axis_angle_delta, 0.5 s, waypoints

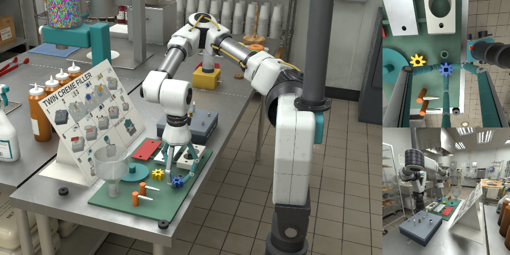R 351 -72 31, 0 -1 -100, -76 65 0, 29, tips 0 -21 199, 18 10 199, -18 10 199. Base. Camera 101 1039 808, 16 -87 -46, -98 -20 2

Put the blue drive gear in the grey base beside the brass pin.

position: 1.4 -10.4 6.8; rotation: 0.00 0.00 -1.00 24.6; gripper: 1.4; thumb: 0.0 0.5 -0.1; index: -0.8 -0.2 -0.2; middle: 1.0 -0.5 -0.3
base: 0.0 0.0 0.0
